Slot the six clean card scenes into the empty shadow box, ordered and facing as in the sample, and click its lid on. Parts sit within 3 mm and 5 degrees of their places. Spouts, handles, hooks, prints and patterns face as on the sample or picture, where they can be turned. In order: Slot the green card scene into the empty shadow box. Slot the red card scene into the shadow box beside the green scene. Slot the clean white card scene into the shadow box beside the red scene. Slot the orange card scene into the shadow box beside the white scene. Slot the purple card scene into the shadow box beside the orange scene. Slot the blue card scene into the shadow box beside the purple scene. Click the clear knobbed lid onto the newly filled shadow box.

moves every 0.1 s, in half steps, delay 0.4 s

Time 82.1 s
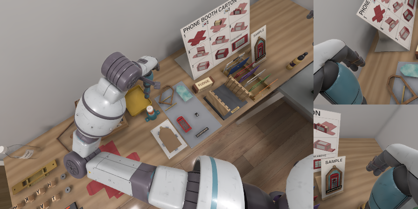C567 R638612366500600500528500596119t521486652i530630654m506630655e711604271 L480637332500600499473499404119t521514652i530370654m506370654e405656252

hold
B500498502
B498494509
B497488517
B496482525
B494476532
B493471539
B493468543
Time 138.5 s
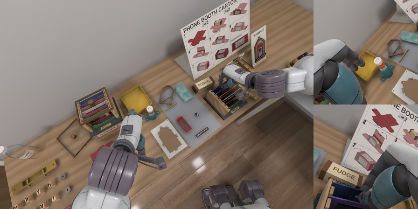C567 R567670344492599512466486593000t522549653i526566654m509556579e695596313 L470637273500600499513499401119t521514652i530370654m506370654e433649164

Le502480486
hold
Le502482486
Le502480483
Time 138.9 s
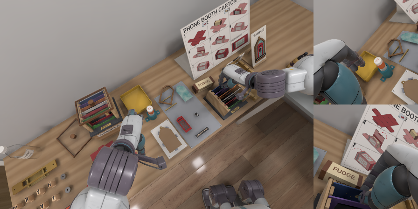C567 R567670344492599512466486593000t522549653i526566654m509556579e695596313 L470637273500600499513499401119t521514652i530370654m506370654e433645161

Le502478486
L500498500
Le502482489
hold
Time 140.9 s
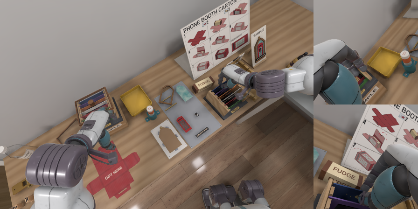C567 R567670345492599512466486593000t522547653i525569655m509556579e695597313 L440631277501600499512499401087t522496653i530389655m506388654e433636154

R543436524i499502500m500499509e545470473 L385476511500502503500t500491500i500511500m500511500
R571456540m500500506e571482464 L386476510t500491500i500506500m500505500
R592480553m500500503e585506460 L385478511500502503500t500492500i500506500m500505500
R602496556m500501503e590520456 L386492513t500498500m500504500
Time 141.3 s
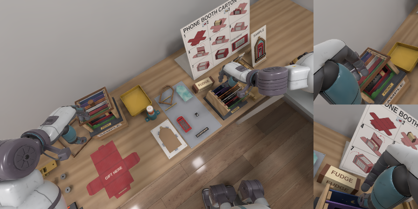C567 R567665345492599512466486593000t522544653i525572655m509555583e695595312 L414626279501600499511499401059t522482653i530403655m506402655e432633159

R601498558e587520454 L389512515502502504500t500497500
R599498556e580520453 L402546513t500496499i500504499
R601498555e573518452 L420578507t500499500i500501500
R595496553e566518454 L445602506500500503500t499500500
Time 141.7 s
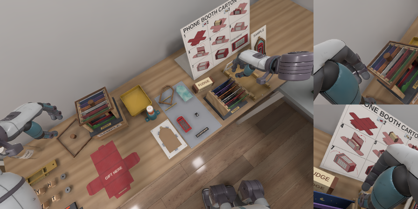C567 R584657354492599512466486593000t522544653i524573655m509554591e709592305 L388622282501600499509499400040t522472653i530412655m506411655e429626168

R586496548e552518461 L468614504502502501500t500501500i500498500
R564500536e539512470 L483620504i500499500
R540498524 L493618505
R519500511 L497612503
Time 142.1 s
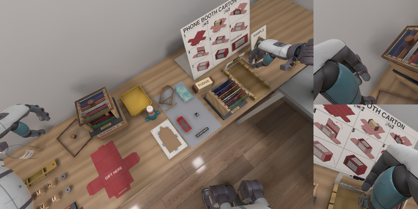C567 R606656366492599512466486593000t522544653i524573655m509555592e727596294 L369634284501600500508499400035t522470653i530415655m506414654e428623175

L502602501
L502576501
L500550500
L502530501
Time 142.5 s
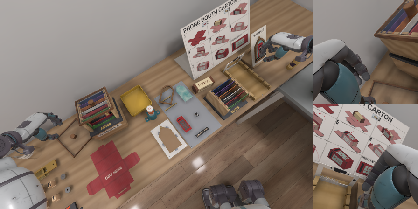C567 R619656372492599512466486593000t522544653i524573655m509555592e735599287 L365659285500600499507499400036t521470653i530414655m506414654e429626171

L502520501
L502510501
hold
hold
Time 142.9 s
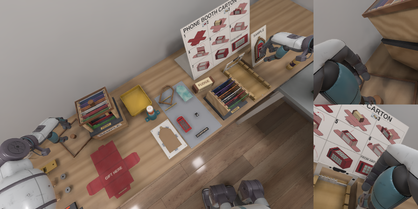C567 R619656372492599512466486593000t522544653i524573655m509555592e735599287 L365674285500600500507500400036t521470653i530414655m506414654e429629168

hold
L497514492
L492530485
L492542485
L497546492
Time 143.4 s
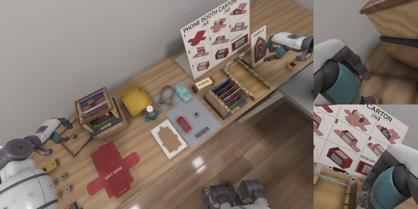C567 R619656372492599512466486593000t522544653i524573655m509555592e735599287 L365676285500600500507500400036t521470653i530414655m506414654e429629168

L498540496
L498528499
L500514500
hold
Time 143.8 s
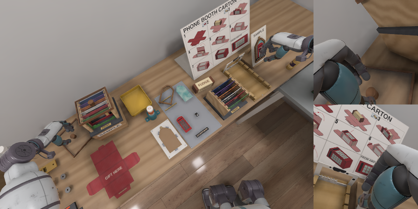C567 R619656372492599512466486593000t522544653i524573655m509555592e735599287 L364683282500600500507500400036t521470653i530414655m506414654e430630166

hold
hold
Lt500498500i500504500m500503500
Lt500496500i500506500m500505500
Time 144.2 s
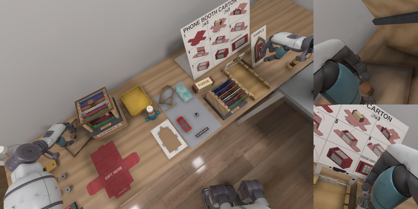C567 R619656372492599512466486593000t522544653i524573655m509555592e735599287 L364688282500600500507500400036t521470653i530414655m506414654e430631166

Li500506500m500505500
Lt500497500i500506500m500505500
Lt500497500i500506500m500505500
Li500500499m500505500
Lt500497501i500498500m500505500
Lt500501500m500505500
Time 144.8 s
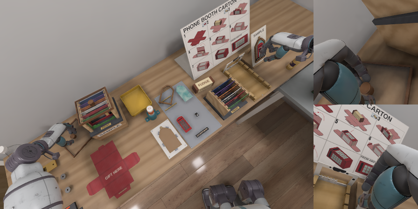C567 R619656372492599512466486593000t522544653i524573655m509555592e735599287 L364688282500600500507500400028t522467653i530419655m506418654e430631166

Li500499500m500505500
Lt500495499i500503499m500501499
Lt501487497i500507498m500501498
Lt501486497i500507498m500501498
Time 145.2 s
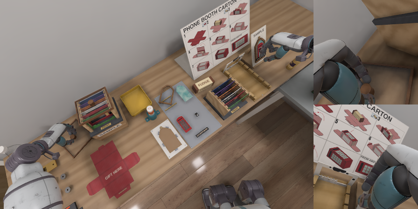C567 R619656372492599512466486593000t522544653i524573655m509555592e735599287 L364688282500600500507500400022t522465653i530421654m506424655e430631166

L498490499i500506498m500504498
L497472497t500488497i500508498m500506498
L494444495t501486496i500509498
L492414493e496486505
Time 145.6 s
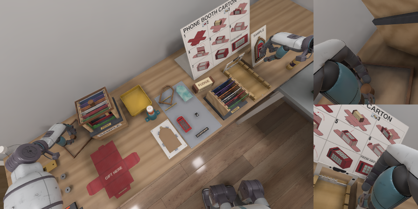C567 R619656372492599512466486593000t522544653i524573655m509555592e735599287 L364688282500600500507500400019t522463653i530422654m506425654e430631166

L491390492t501483495i499510497m501506498
L489378491t501481494i499511496m501507497
L488370492t501479493i499513495
L488368492m500508497
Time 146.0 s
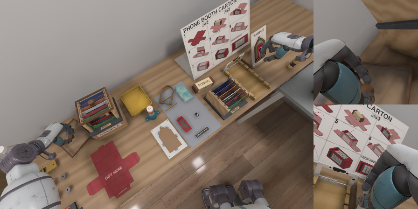C567 R619656372492599512466486593000t522544653i524573655m509555592e735599287 L363682281500600500507500400017t522462653i530423654m506426654e430631166

L498370493499502502500
L514374499499504502500
L546392508498510499500
L585420521498516499500
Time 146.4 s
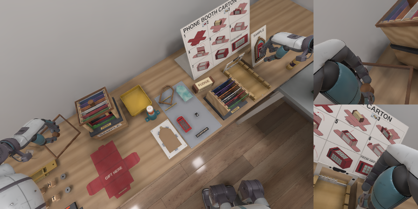C567 R619656372492599512466486593000t522544653i524573655m509555592e735599287 L361657280500600501507501400016t522461653i530424654m506426654e429627169

L610452529499520502500
L622476533499524502500
L626492535498526499500
L627498536500528497500
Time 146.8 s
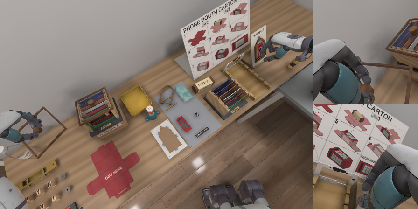C567 R619656372492599512466486593000t522544653i524573655m509555592e735599287 L364630280500600501503501400016t522461653i529424654m505426654e428622176

L629500537500530497500e500498497
L629502537500534497500e499492504
L629500537500536497500e498492511
L629502537500536497500e496490520
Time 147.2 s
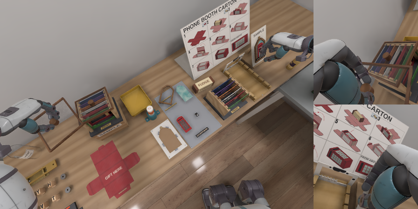C567 R619656372492599512466486593000t522544653i524573655m509555592e735599287 L390623286499600500487500401016t522461653i529424654m505426654e428624174

L629500537501536496500e496486526
L627500536501536496500
L627500536500538497500
L629500537500540497500
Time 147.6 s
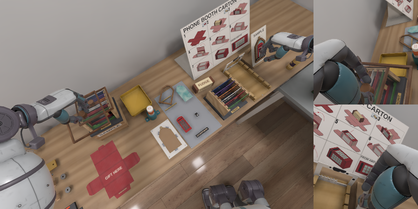C567 R619656372492599512466486593000t522544653i524573655m509555592e735599287 L418623293499600500463500407016t522461653i529424654m505426654e428623175

L629500537500540497500e497472553
L629500537500540497500e497474561
L629502537500540497500e501474567
L629506537500540497500
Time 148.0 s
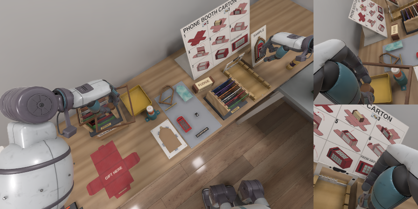C567 R619656372492599512466486593000t522544653i524573655m509555592e735599287 L446623300500600500440500420016t522461653i529424654m505426654e428619182

L627510536501538498500
L630514536501538498500
L629520534500538497500
L626526535500538497500e520478594
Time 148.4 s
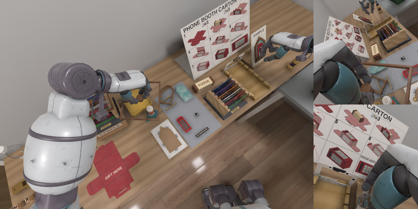C567 R619656372492599512466486593000t522544653i524573655m509555592e735599287 L474624307501600499419501441016t522461653i529424654m505426654e428613195

L626528535500536497500e524484597
L624530533500534497500e530484600
L622532533501532498500e536484599
L622534533501532498500e542488602
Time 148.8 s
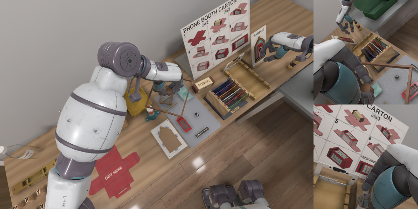C567 R619656372492599512466486593000t522544653i524573655m509555592e735599287 L501627314501600499406501467016t522461653i529424654m505426654e431605212

L623536532501530498500e549488603
L624536533500526497500e556490604
L620538532500524497500e560502602
L619542531501524498500
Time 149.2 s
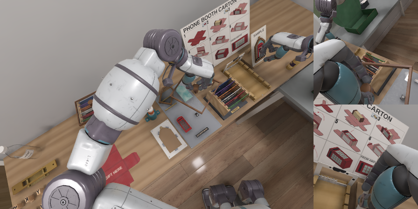C567 R619656373492599512466486593000t522544653i524573655m509555592e735599287 L529633321502600499400502493016t522461653i529424654m505426654e438601234

L603554528501518498500
R500498500 L578568523501512498500
L545568512501508498500t500480494m501508496
L517556504
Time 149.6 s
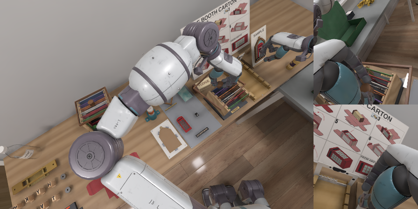C567 R619656372492599512466486593000t522544653i524573655m509555592e735599287 L556641327503600498401503514016t522461653i529424654m505426654e451600257

L502536501
L497522500e494518498
L498512499
L500510500
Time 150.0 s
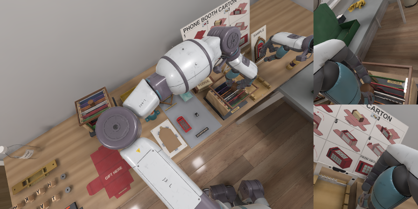C567 R619656373492599512466486593000t522544653i524573655m509555592e735599287 L574655331502600497403503525016t522461653i529424654m505426654e462603272

hold
hold
L498500499
hold
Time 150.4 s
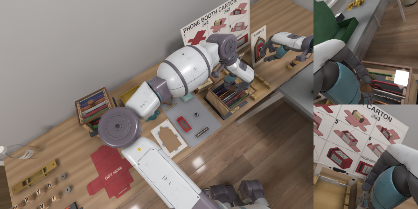C567 R619656372492599512466486593000t522544653i524573655m509555592e735599287 L574661331503600498403503525016t521462653i529425653m506427654e461606272

hold
L503494500500500503500
L504490498501500508500
L505492497500500516500
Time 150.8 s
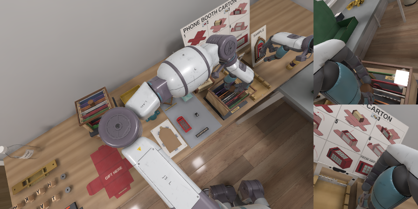C567 R619656373492599512466486593000t522544653i524573655m509555592e735599287 L574662331503600498403503525016t521462653i529425653m506427654e461607272

L507498495497500519500
L504508498498500514500
L502516501
L499512502
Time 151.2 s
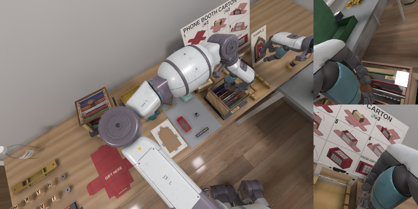C567 R619656373492599512466486593000t522544653i524573655m509555592e735599287 L574661331500600498403501525016t521462653i529425653m506427654e462605273

L498506499
hold
hold
hold
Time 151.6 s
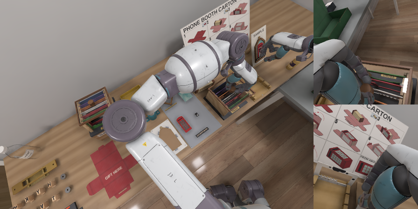C567 R619656373492599512466486593000t522544653i524573655m509555592e735599287 L575663330490599497404491525016t521462653i529425653m506427654e466601275

hold
Lt502479493m501507497
L502502501
L502504501
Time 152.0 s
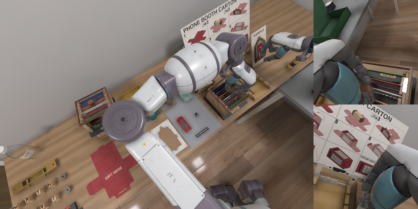C567 R619656372492599512466486593000t522544653i524573655m509555592e735599287 L575663330491600497404491525016t521462653i529425653m506427654e466601275

L500506500
L500508500
L500510500
L500510500
L500510500
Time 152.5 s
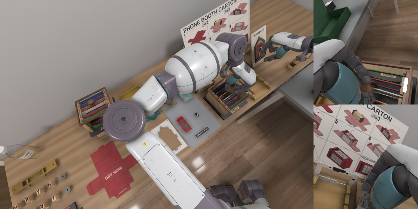C567 R619656372492599512466486593000t522544653i524573655m509555592e735599287 L575664330491600498404491525016t522462653i529424653m506427654e466602275

L500510500
L500512500
L500516500
L500520500
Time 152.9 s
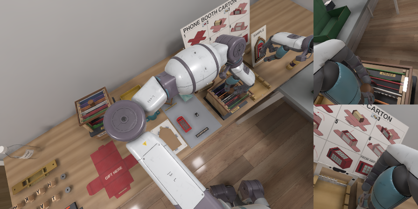C567 R619656372492599512466486593000t522544653i524573655m509555592e735599287 L575666330491600498404491525016t522462653i529424653m506427654e466602276

L500522500
L500526500i500510497m500505498
L500528500
L499528502
